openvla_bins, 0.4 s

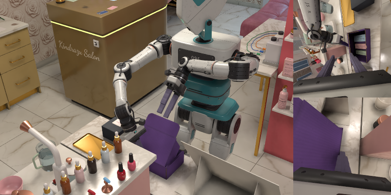R -10 295 1710, 38 89 25, -62 44 -65, 0. L 78 72 1694, -44 89 -13, 44 34 83, 62. Base. Camera 1233, -4 -84 -53

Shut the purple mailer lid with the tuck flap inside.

128 129 129 128 128 128 1 128 137 133 126 128 128 123 128 128 128
